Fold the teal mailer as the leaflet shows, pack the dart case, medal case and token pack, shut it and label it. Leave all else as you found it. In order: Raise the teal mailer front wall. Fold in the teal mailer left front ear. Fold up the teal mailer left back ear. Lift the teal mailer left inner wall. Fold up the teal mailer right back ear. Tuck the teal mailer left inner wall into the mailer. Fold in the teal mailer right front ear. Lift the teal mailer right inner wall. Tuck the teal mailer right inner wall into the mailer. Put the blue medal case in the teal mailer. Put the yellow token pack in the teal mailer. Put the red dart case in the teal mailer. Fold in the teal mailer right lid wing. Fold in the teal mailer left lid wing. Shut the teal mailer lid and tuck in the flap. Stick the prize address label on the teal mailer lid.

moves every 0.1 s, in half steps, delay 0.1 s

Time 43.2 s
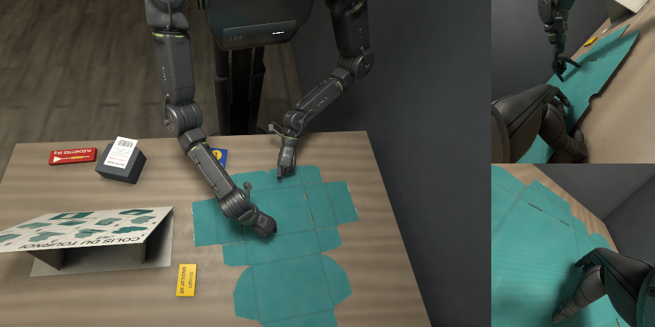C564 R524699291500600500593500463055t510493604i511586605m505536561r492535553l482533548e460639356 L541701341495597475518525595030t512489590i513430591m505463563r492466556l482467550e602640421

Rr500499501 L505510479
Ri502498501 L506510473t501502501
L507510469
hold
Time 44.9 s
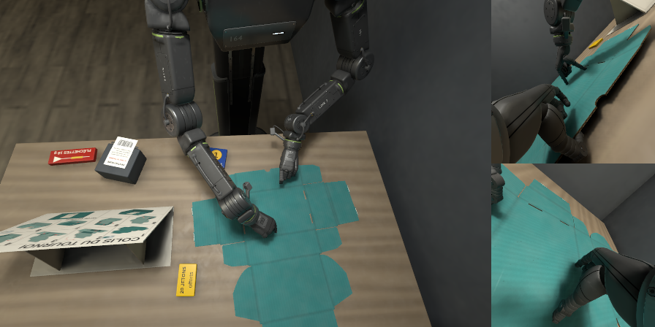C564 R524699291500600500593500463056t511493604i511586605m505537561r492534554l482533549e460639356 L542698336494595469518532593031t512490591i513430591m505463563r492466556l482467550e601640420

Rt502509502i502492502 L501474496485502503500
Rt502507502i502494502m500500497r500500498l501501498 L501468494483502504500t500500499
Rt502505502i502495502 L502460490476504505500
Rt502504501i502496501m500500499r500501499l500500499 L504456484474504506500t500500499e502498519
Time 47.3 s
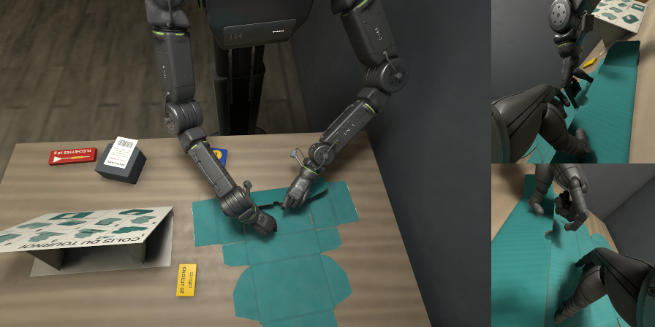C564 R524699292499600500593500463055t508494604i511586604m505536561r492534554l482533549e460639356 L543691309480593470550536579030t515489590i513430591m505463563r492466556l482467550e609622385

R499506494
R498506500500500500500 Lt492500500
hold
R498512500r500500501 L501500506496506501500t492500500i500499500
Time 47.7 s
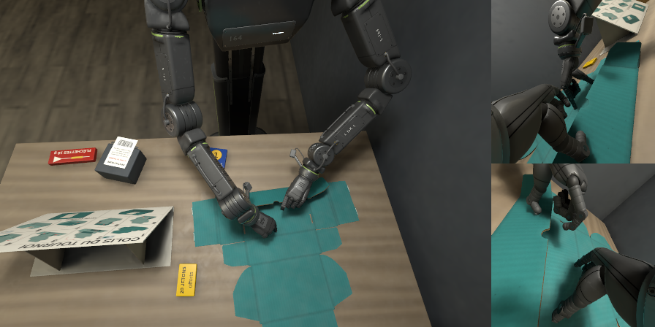C564 R524699291500600500593500463055t511493604i512585605m505536561r492534554l483533549e460639355 L543691309480594471550535579032t514492591i513431591m505463563r492466556l482467550e610622385

R498522500 L496484526491516502500t492500499
R498528500 L493458537491520504500t492500499
L496430536496516501500
L510428535503502503500t498499500
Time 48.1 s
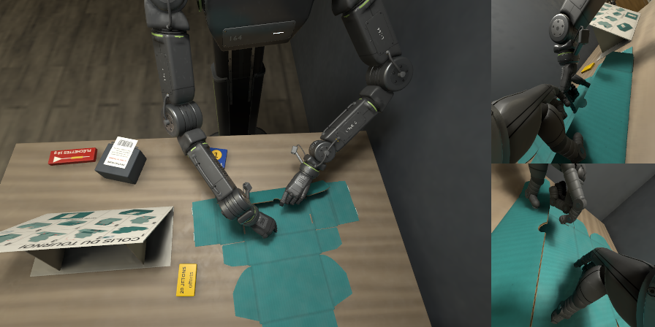C564 R524699290501600499593499463056t512491604i513584605m505536561r492534555l483533549e460639355 L542686313477592468555539574033t508492591i513430591m505463563r492466556l482467550e614619388

L529452542512486509500
L545482553518472519500t503499500
Rt501505501i500499500 L556496562519466523500t505500500
Rt501510502i500494501m500500499r499500499l500500499 L559502565519464523500t506500500e535502590
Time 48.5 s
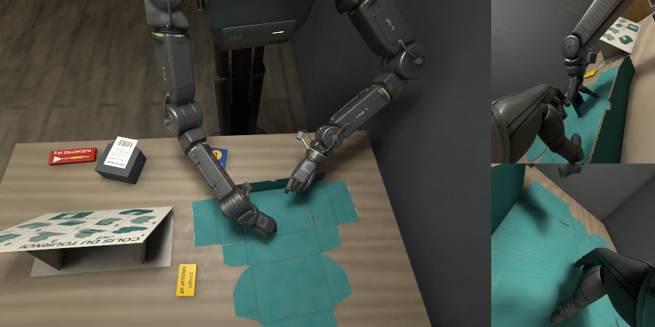C564 R524699290501600499593499463057t512491604i513584606m505536561r492534555l483533549e460639355 L546677321473592472546538581032t508491591i513430591m505463563r492466556l482467550e622615397

Rt501513503i500491502m500500497r500500497l500500498 L559504565519462523500e531496589
Rt501511503i500493502 L557504564519462523500
Rt501508502i500495501m500500497l500500498 L557504564519462523500
Rt501507502i500497501r500501498l500500498 L557504564519462523500
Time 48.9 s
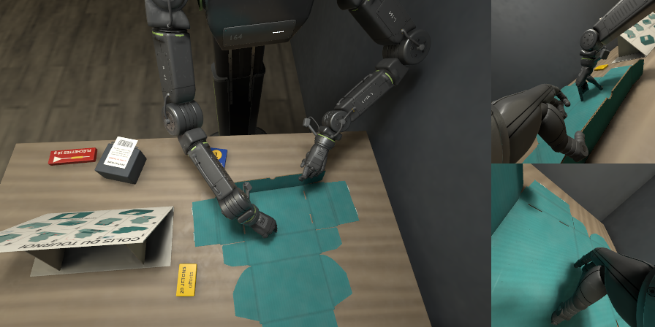C564 R525699290501600499593499463056t511491604i512583606m505537558r492534552l482533547e460639355 L558677335465591476518532593032t513491591i513430591m505463563r492466556l482467550e627614412

Rt501511503i500493502m500500498 L557504566520462521500
Rt501514503i500491502m500500498r499500498l500501498 L557504566520464521500
Rt501515503m500500498r499500498 L557504564519464523500
Rt502514503m500500498r500500498l500501498 L546504551516470518500
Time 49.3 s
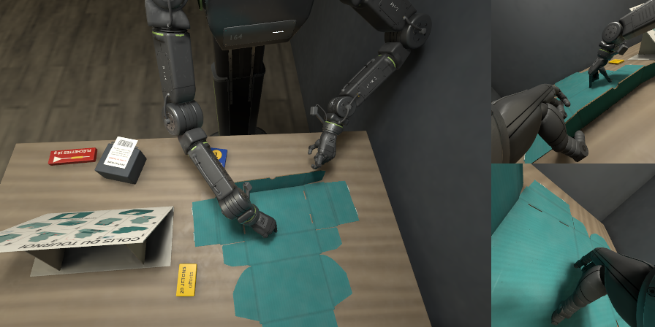C564 R525699291501600499593499463056t511491604i512583606m505537556r492534550l482534545e461639355 L566678346460589478496523597032t513491591i513430591m505463563r492466556l482467550e630609426

Rt502513503i501491502m500501498r500501498 L526504529
Rt502514503
Rt502515503i501490502m500501498l500501499 L500502498502498500500
Rr500501499
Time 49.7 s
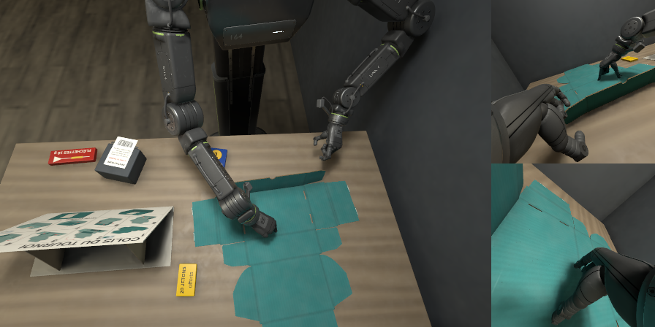C564 R525699290501600499593499463056t511491604i512583606m505537554r492535548l482534544e461639355 L571678351456587478484517597032t513491591i513430591m505463563r492466556l482467550e631607430

Ri500490502
Rt501514503i500491502 L499502496500500500500e496506507
Rt501511503i500495502 Le488520524
Rt501509502i500497501m500500501 Le478532542
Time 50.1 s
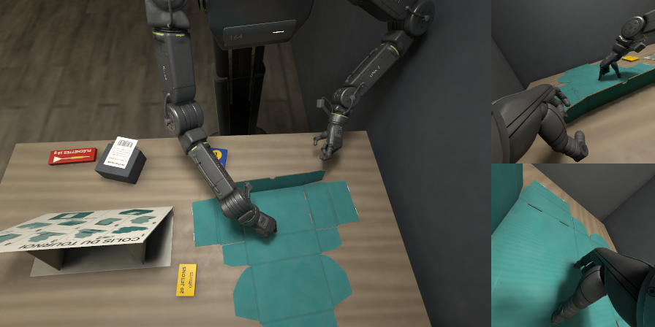C564 R525699290501600499593499463056t511491604i512582606m505538552r492536547l482535543e461639355 L571678351456587478484517597032t513491591i513430591m505463563r492466556l482467550e630608431

Ri500496501m500499502r500500501l501499501 Le470540553
Rt502512503i501493502m500500502 Le463542555
Rt502511503i501494502 Le459546554
Rt502508502i501496501 Le453548553
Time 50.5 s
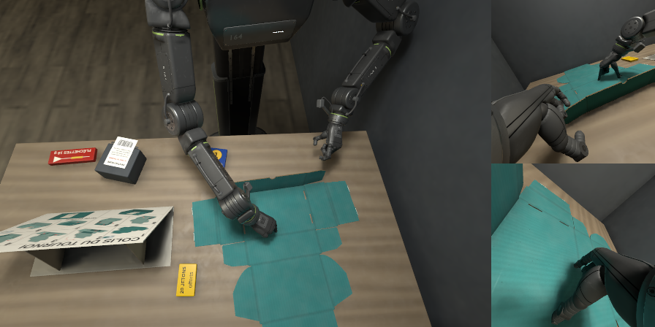C564 R525699290501600499593499463056t511492604i512583606m505538554r492536548l482534544e461639355 L571678351456587478484516597032t513491591i513430591m505463563r492466556l482467550e625615440

Rm500500501r500500501l500500501 Le447550553
Rt501510503i500493502 Le439550552
Rm501500500r499500500 Le429554551
Rt501508502i500495501 Le417558549
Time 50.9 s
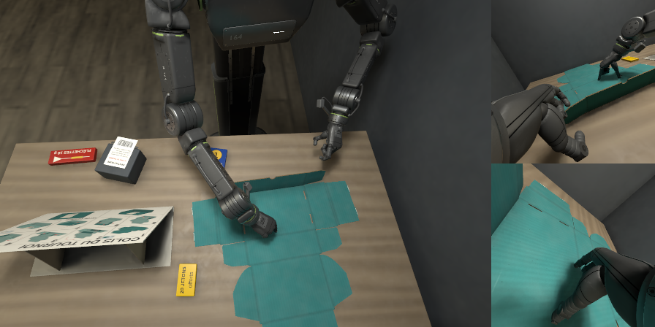C564 R525699290501600499593499463056t511492604i512583606m505538555r492536549l482534545e460639355 L571678351456587478484516597032t513491591i513430591m505463563r492466556l482467550e615623449

Rt501510502i500494501 Le403562546
Rt502511503i501493502m500500499r500500499l500500499 L499502496e386566540
Le366568531
L499502496e366560519
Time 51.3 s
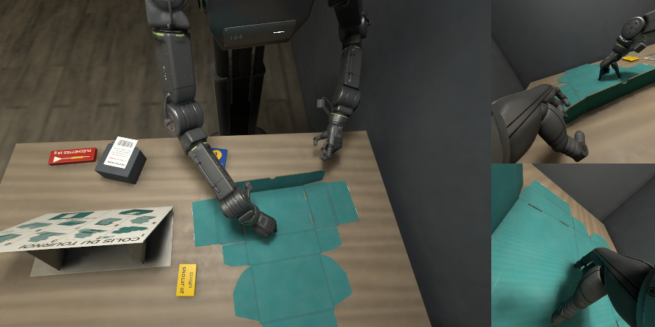C564 R525699290501600499593499463056t511491604i512583606m506538554r491536548l482534544e460639355 L571678351456587478484517597032t513491591i513430591m505463563r492466556l482467550e597634456

Rt501512503m500500499 Le406540509
Rr500501499l500501499
hold
hold
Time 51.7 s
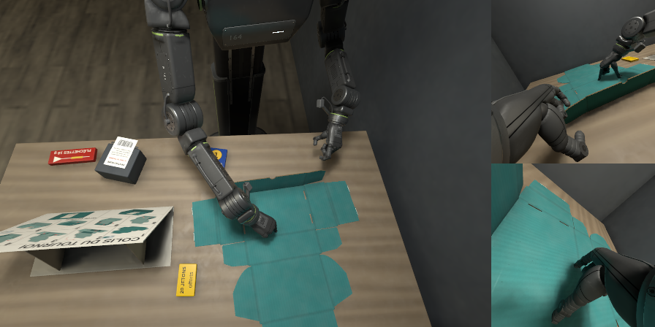C564 R525699290501600499593499463056t511492604i512583606m506538553r491536547l481535543e461639355 L571678351456587478484517597032t513491591i513430591m505463563r492466556l482467550e585639457

hold
Lt500501502i500499503m500500502
Lt502505508i501493510m499499514r500501507l501501502
Lt501511512i502486512m498483533r499494529l501502516
Lt499517510i503484509m498463539r496467545l498485536
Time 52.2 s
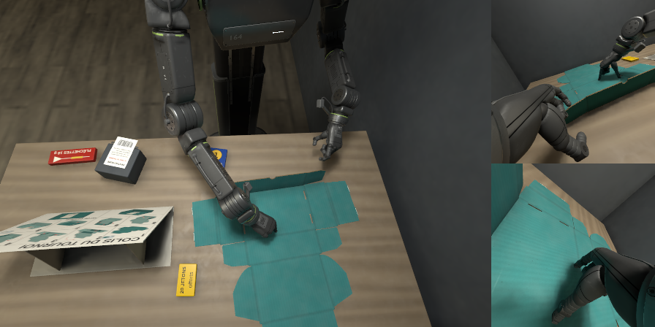C564 R525699290501600499593499463056t511492604i512583606m506538553r491536547l481535543e460639355 L571678351456587478484517597048t514498601i514419603m504457587r491467574l483470560e585639457

Lt500514505i504489503m499454528r498447537l494455536
Lt500509501m500463511r499455519l492446520
Lt500503500m500479501r501472502l496463502
Lm500490499r501487498l499482494
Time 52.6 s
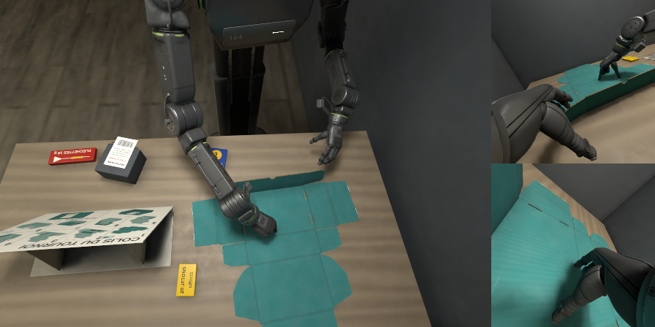C564 R525699290501600499593499463056t511492604i512583606m506538553r491536547l481535543e460639355 L571678351456587478484517597081t513510603i517414605m503413606r490415603l476419589e585639457

Lt499498501i501499500m500498500r500496498l501495497
L499504496t499494502i501501501m500502500
L499508494t499496501i501500500m500501500r500501500l500499500
L499510494t500498501i500499500m500499500r500503500
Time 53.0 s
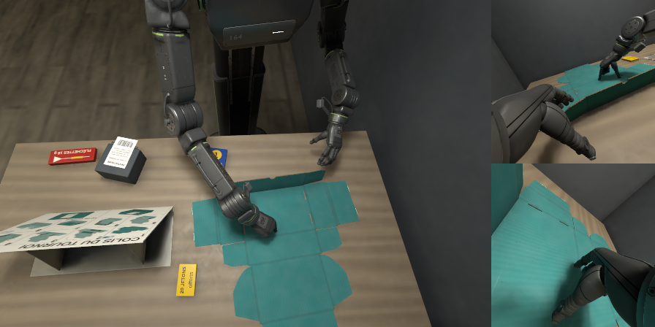C564 R525699290501600499593499463056t511492604i512583606m506538553r491536547l481535543e460639355 L571679351456587478484517597079t513506605i518415606m503413606r490413602l477416588e585639457

L500512492t500492502i500504501m500502500r500505500l500501501
L500510492t500497500i500503500m500503500r500504500
L500512492t500497500i500503500m500504500r500504500l500503501
L499512494502500500500t500500499i500498499m500504500r500504500l500502501
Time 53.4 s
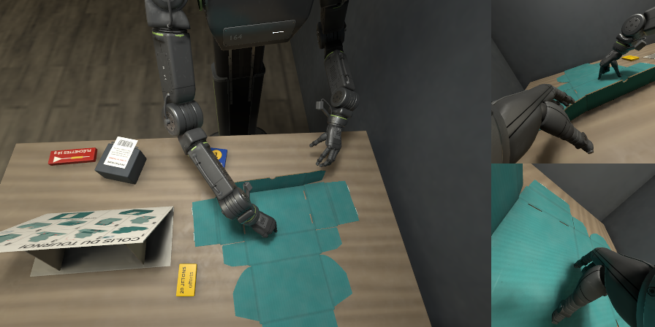C564 R525699290501600499593499463056t511492604i512583606m506538553r491536547l481535543e460639355 L571680351456587478484517597072t513502605i518421607m503416606r490418602l477420590e585640456

L499512494t500500499i500499498m500504499r500505500l500502501
L499510494t500500499i500503498m500504499r500505500l500502501
L499510494t500499499m500505500r500505500l500503501
L500512492t500497499i500501499m500506500r500504500l500504501
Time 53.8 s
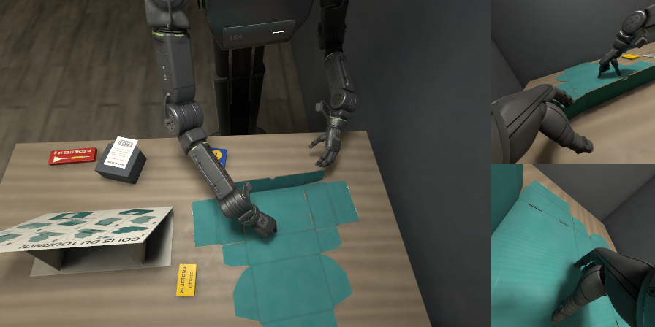C564 R525699290501600499593499463056t511492604i512583606m506538553r491536547l481535543e460639355 L571682350456587478484516597067t513501605i518424605m503420605r490423602l477422591e585640456

L500512492t500495500i500505500r500504500l500504501
L502512492t500495500m500505500r500504500l500503501
L499510494t500494500i500505500m500505500r500505500l500504500
L499510494502500500500t500495500i500505500m500505500r500504500l500504500
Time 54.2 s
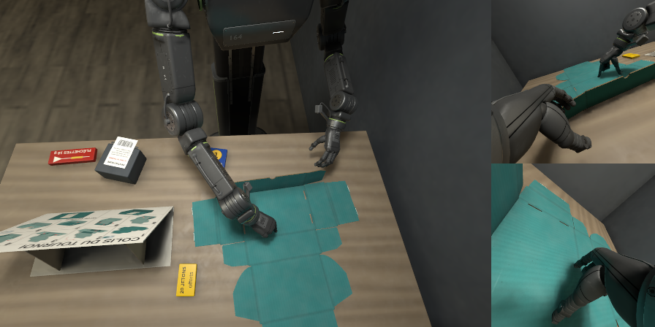C564 R525699290501600499593499463056t511492604i512583606m506538553r491536547l481535543e460639355 L571683350456587478484516597056t513496604i518428605m503427605r490429602l477427592e585640455

L500512492t500495500i500504500m500505500r500503500
L503530486t500499500i500501500m500501500
L505550479t500491500i500504500m500502500r500500501l500499500
L514544464500500500500t500498500i500499500
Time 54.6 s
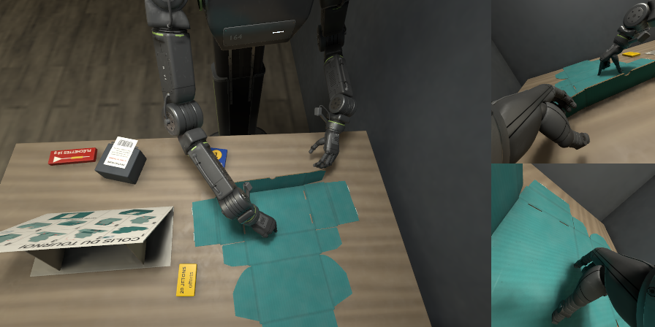C564 R525699290501600499593499463056t511492604i512583606m506538553r491536547l481535543e461639355 L571688348456587479484516597047t513491604i518432605m503430605r490431602l477430592e585641453

L522524448t500501500i500498500m500499500r500498500l500498500
L520500433496500499500
L505490425492500498500t500502500i500499500
L484486427490500498500t500503500i500498500m500496500r500498500l500498500
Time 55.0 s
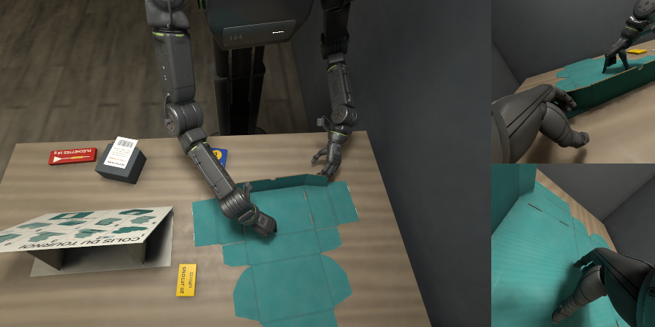C564 R525699290501600499593499463056t511492604i512583606m506538553r491536547l481535543e460639355 L574690339456587477484518597048t513491604i518430605m503431605r490429602l477428592e587644444

L464488432490500498500t500501500i500499500m500497500r499500500l500499500
L449492445490500498500i500499500m500499500r499500500l500501500
L440496458490500498500t500498500i501501500m500501500r500502500
L445498473492500498500t500497500r500503500l500503500
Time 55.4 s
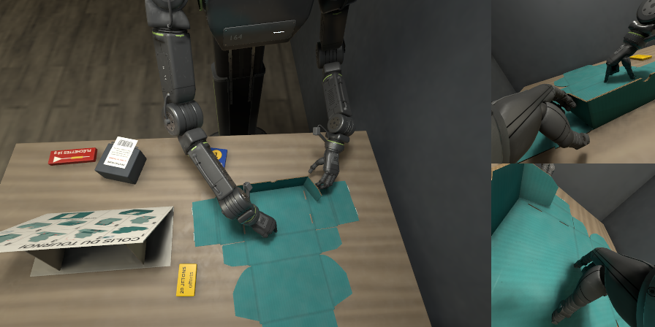C564 R525699290501600499593499463056t511492604i512583606m506538553r491536547l481535543e460639355 L567688329457586472485524596050t513492604i517431605m503428605r489429602l477428592e581647437

L455500483t500490500i501504500m500502500r501505500l500505500
L465502490t501482497i500509499m500505499e464508498
L473502492t502476495i500512498m500508499r500505500l500505500
L475504494t502478494i500513498m500509499r500506500l500505500
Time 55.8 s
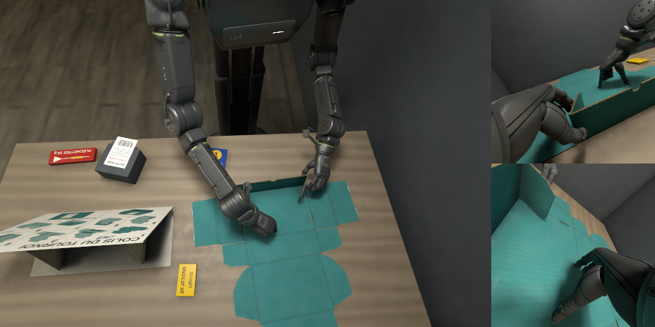C564 R525699290501600499593499463056t511492604i513583606m506538553r491536547l481535543e460639355 L560688327457585470485526595028t513477603i517439605m503433604r490434602l477433592e575649436

L478504497t502482494i500511497m500507499e491500502
L478504499t503487496i500510498e499500504
L480504499t503487496i500512497m500507499r500503500l500503500e503498505
L484504500t502492498i500509498r500506500l500506500e499500504
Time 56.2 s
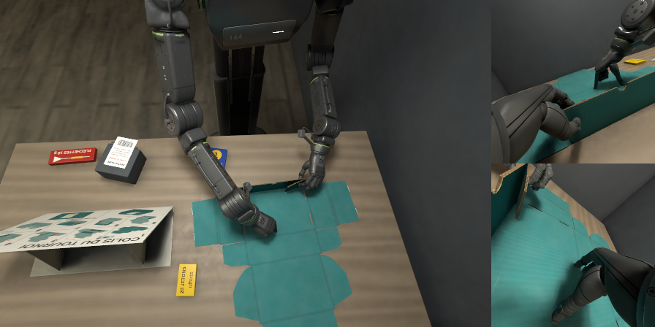C564 R525699290501600499593499463056t511492604i512583606m506538553r491536547l481535543e461639355 L556688328458585470485526595008t513465600i517448603m503441603r490439602l477437592e574649436

L484504500t502491497i500510498m500507500r500507500l500508500e495500505
L481504502i500510497
L481506502t504488496i500512497m500504500r500505500l500505500
L481506502t505487495i500514495m500504499r500504500l500504500
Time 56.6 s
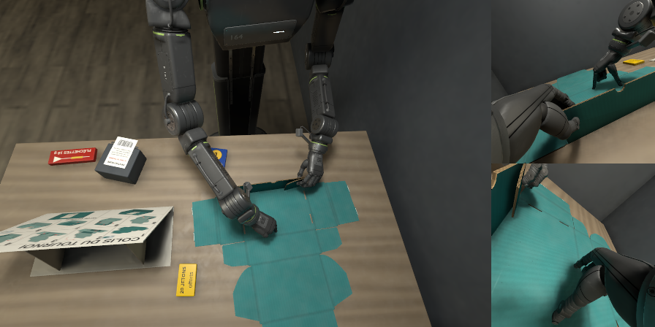C564 R525699291501600499593499463056t511492604i512583606m506538553r491536547l481535543e460639355 L555688329458585470484526595004t511464600i517449604m503448603r490447602l477445592e573649437

L482508500t505486494i499515495m500504499r500504500l500504500e501498504
L481508502t505485494i499516494m500504499r500503500e503498505
L484508500i499516494r500503500l500502500e501500504
L485510501t506484493i500517494l500502500e497500503
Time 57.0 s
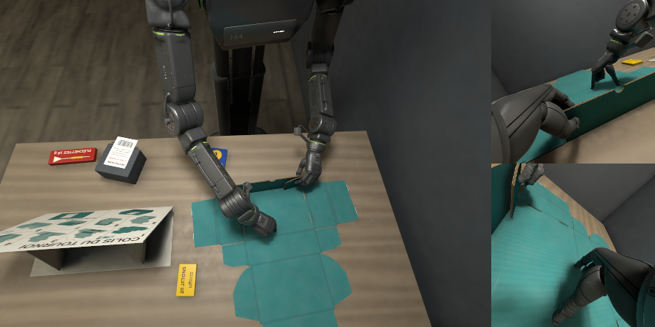C564 R525699291501600499593498463055t510492604i512582606m506538553r491536547l481535543e460639355 L554688330458585469484526595002t510464601i516449604m503450603r490451602l477449592e573649438

L486510497e496502501
Le496500499
hold
Lt508484493m500504499
hold
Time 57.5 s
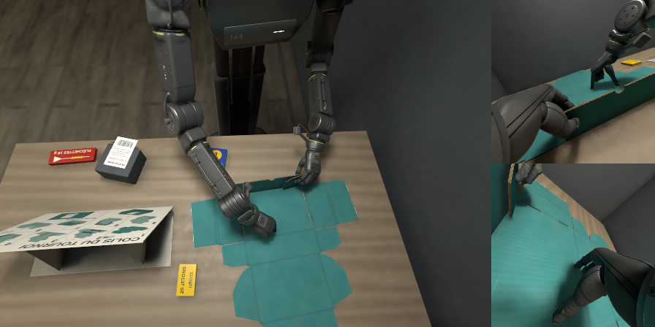C564 R524699291501600498593498463055t510492604i512582606m506538553r491536547l481535543e460639355 L554688330458585469484527595002t511464601i515449605m503450603r490452602l477451592e573649438

hold
R494512501503502503500 L493506494
R490496500503504503500 L499504496
R490480498503506503500 L501504496t507482492i501518493m501505498r500502500l500501500
R489468502502508502500t503508502i500495501 L502504502500500500500
R497470524500504502500t502501500i500501500l501499501 L500504527500498500500
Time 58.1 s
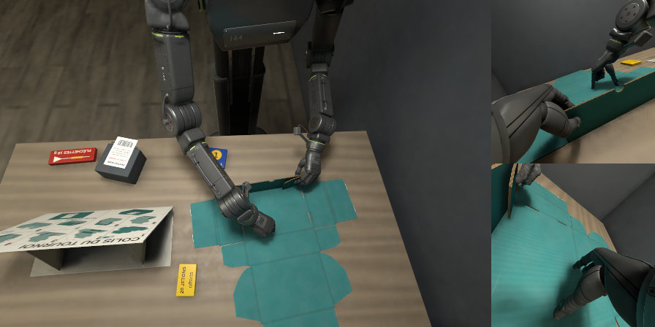C564 R523697290500600500592500461044t512501606i513577607m506538553r491536547l481535543e458639356 L554688329457585470485526595001t513464602i516449605m503451603r490453602l476451592e574649439

R499482549500500502500t501491498i500509498m499499508r500498507l501498506 L498504555500496500500
R503492566500496500500i500509498l501498506 L498506573500494500500i501519492m500506498r500505498l500501500
R506498573500494500500 L498504582
R506500573500494500500m500500503r500499503l500499502 L500504582500494500500t506479490l500502500
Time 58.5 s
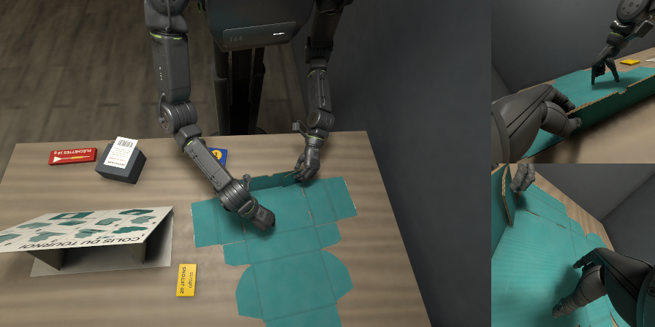C564 R523694298500600500592500461053t513494605i513584605m505536560r491534553l482533548e453643363 L553688338458585468482526595002t513466603i516451605m504452604r489454602l476452592e572646449

R506502571500494500500r500500501l500500501 L500504580
R506502571500494500500r500500501l500500501 L500504580502494500500
R507504567 L499502576
R503516548500496500500 L500502555
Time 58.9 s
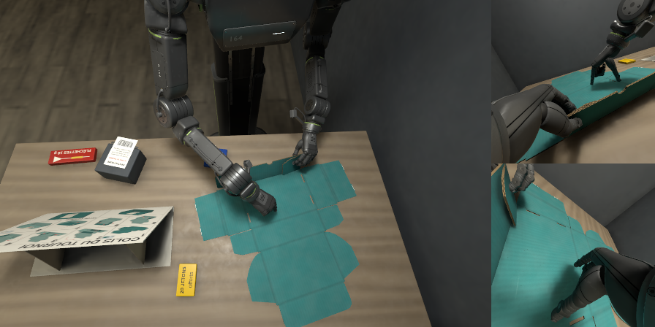C564 R524694310499600499593500464055t513493604i513585605m505536562r491534555l482533550e450646370 L553688351459585467479526594002t513467603i516452605m504452604r489455602l476454592e571640461

R500532527 Lt505481491i500514494m500503498r501502499
R500542508 L498502508502498500500t504488495i500511496m500501499r501501500
R500544502 L498502500t502493498i500507498m500500499r501500500
R500532500 L497502497t501498499i500502499m500501500r499500500
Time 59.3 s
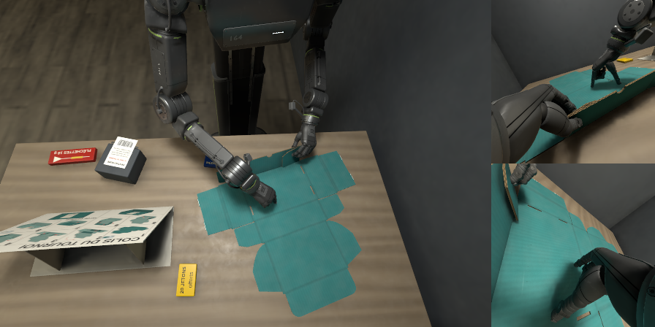C564 R525699315500600499594500465056t513492604i513585605m505536562r491534555l482533550e450646372 L553688356459585467478526594003t513467603i516452605m504452603r490455602l476454592e571638464

Rt500502501 L497502495504500501500t500500499i500499500m500500501r499500500l500499500
Ri500501500 L496502491t501500500i500498500m500499501r499499500l500498500
Rt501503501 Lt501501500i500498500m500497500r500498500l500497500
R496528499t501504501 L498500491t501501500i500497500m500497500r500497500l500497500
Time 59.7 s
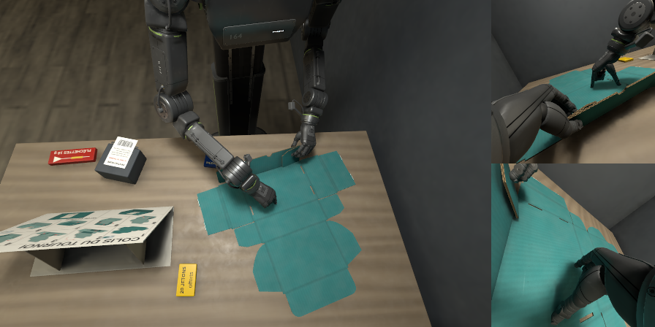C564 R525699315501600498594499465057t512491604i512584605m505536562r491534555l482533550e450646372 L553689356459585468478524594008t513470604i517449605m504451604r489454602l476452592e570639463

Ri501502499 L499500494502498498500t501502500i500497500m500497500r500497500l500497500
Rt501505502 Lm500499500
Rt502506502 Lt501501499i500498500
Ri502503499
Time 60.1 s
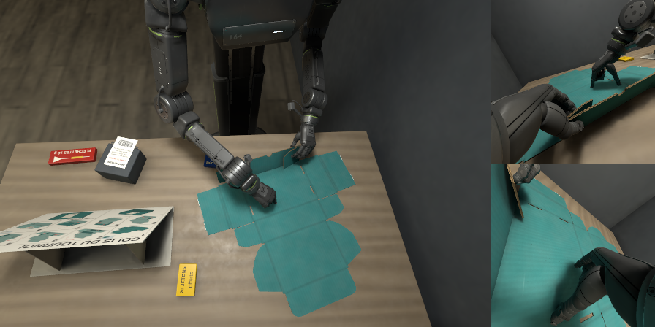C564 R525699315500600498594499465057t512491604i512584605m505536562r491534555l482533550e450646372 L552688356460586469477524594012t514472604i516446605m504449604r489451602l476449592e568639463

Rt502507502
Lt500499500i499501500
L501502494t499503501i501499500m500498501r501496500l501496500
Rt502508502 L502504492t499499501i501502500m500499501r501500500l501500500
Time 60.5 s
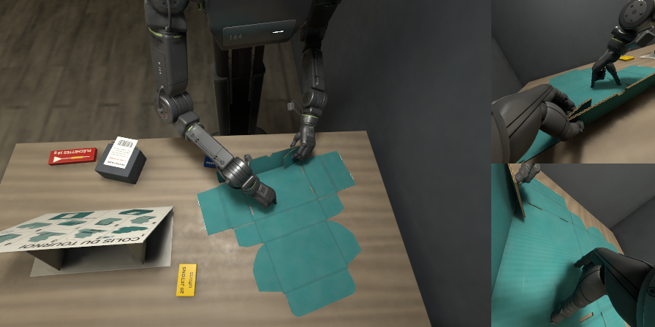C564 R525699315500600498594499465057t512491604i513584605m505536562r491534555l482533550e450646372 L552688356460586469477524594013t514473603i516445605m504448604r489450602l476449592e568639463

Ri502503499 Lt499499500i501501500
Rt502509502 Lt499502501m500498501r500497500l500497500
Li501500500
Ri501504499
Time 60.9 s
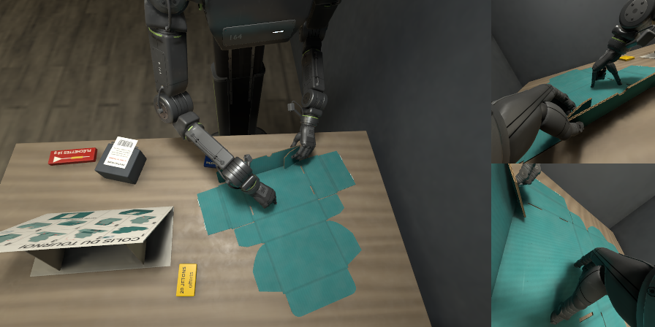C564 R525699315500600499594500465057t513491604i513585605m505536562r491534555l482533550e450646372 L553689355460586469477524594017t513475604i518446605m504446605r490447602l477445592e569640462

R498528502502500500500t502510503 Lr500498500l500498500
hold
Rt502510503
R501502496i501502499
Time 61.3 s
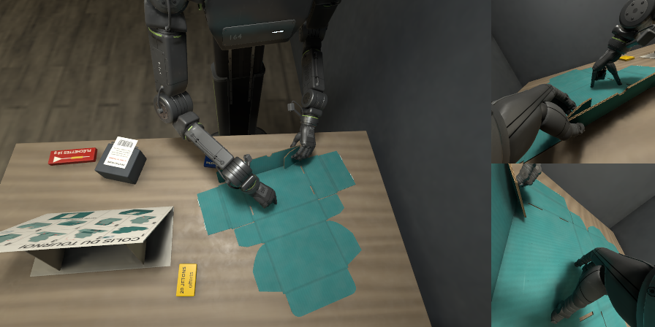C564 R525699315500600499594500465057t512492604i513586605m505536562r491534555l482533550e450646372 L553689355460586469477524594018t512475605i518445605m504446606r490445602l477444592e569640462

Rt502510502
R503502495500500500500t502509502 Li500501501
Ri501500500
hold
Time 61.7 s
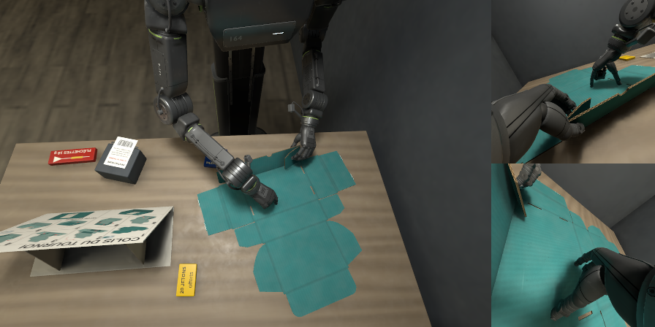C564 R525699314499600499594501465055t514494605i514587604m505536562r491534555l482533550e450646372 L553689355460586469477523595018t512475605i518446606m504446606r490445602l477444592e568640462

R500506502t500507502i499499501 Lt500502500i499499500m500498500r500498500l500498500
R500516502500500498500 L499498504t500503500i499498500m500497500r500497500l500497500
R500522502 L499498506i499497499
R500500500500500500500 L500500500i500498499
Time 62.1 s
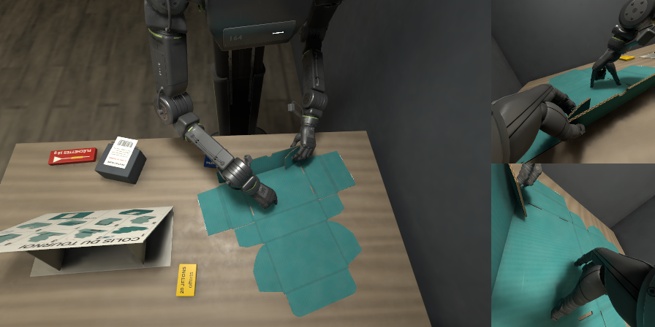C564 R525699314500600499594500465055t513494605i513587605m505536562r491534555l482533550e450646371 L553688355460586469477523594022t512478605i517443606m504443606r490443602l477441592e568639463

Rt500507502i499499501
hold
Rt500505501
Rt500505501i500499500
